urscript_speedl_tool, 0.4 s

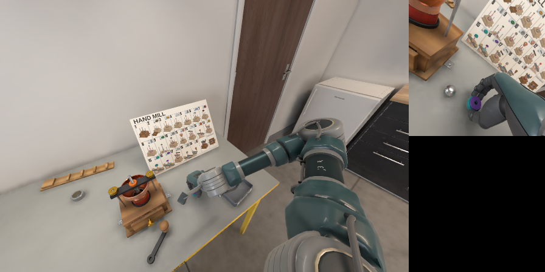R -41 555 322, 0 100 0, -55 0 83, 25, tips 15 27 124, 24 67 125, 6 67 125, -10 43 56, -22 42 51. Base. Camera 586, 0 61 79, 100 0 0

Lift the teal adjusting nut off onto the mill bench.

speedl(in_tool([-0.004, 0.000, 0.036, 0.00, 0.00, 0.00]), a=5)
rq_move(227)
set_thumb([0.000, 0.000, 0.000])
set_index([0.000, 0.000, 0.000])
set_middle([0.000, 0.000, 0.000])
set_ring([0.000, 0.000, 0.000])
set_little([0.000, 0.000, 0.000])
set_base([0.000, 0.000, 0.000])
